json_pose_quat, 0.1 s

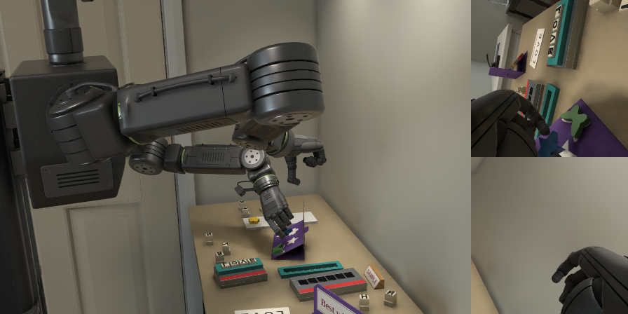R 507 -52 1052, 35 13 -93, 87 31 37, 40, tips 13 3 97, 13 76 98, 5 37 62, -9 34 56, -18 33 50. L 511 97 848, 46 -21 -87, 42 91 0, 14, tips 14 -21 91, 14 -57 92, 5 -38 53, -8 -36 47, -19 -35 43. Base. Camera 59 -1019 1408, 27 92 -28, 95 -30 -4
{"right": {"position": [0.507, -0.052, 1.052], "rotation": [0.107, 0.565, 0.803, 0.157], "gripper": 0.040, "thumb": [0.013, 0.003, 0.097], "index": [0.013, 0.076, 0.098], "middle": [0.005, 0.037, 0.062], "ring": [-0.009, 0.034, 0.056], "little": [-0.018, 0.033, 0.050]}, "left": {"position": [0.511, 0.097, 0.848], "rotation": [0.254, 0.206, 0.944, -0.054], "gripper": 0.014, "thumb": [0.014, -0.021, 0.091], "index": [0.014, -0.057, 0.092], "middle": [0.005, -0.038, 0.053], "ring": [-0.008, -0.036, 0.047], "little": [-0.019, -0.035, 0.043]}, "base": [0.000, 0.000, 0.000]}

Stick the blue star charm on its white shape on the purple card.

{"right": {"thumb": [0.012, 0.003, 0.098], "index": [0.013, 0.076, 0.099], "ring": [-0.009, 0.033, 0.056]}, "left": {"position": [0.517, 0.094, 0.837], "rotation": [0.254, 0.205, 0.944, -0.054], "gripper": 0.000, "thumb": [0.015, -0.030, 0.088], "index": [0.016, -0.049, 0.088], "little": [-0.018, -0.035, 0.043]}}
